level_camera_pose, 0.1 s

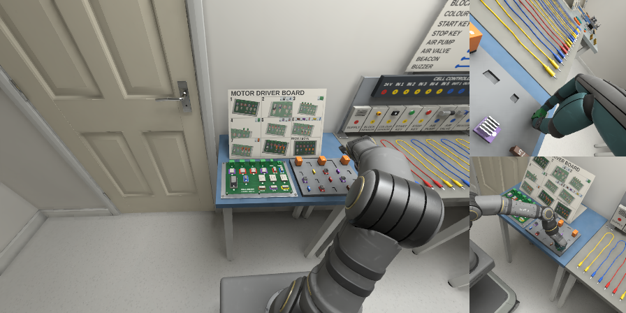R 474 513 410, 0 100 0, 100 0 2, 4, tips 13 27 104, 13 49 105, 5 37 55. Base. Camera 550, 0 67 74, 100 0 0
R619628353500600500600500502004t500500500i500500500m500500500 B500500500

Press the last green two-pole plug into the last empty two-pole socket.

R616623354500600500599500511000t501511497i502489496m500501498
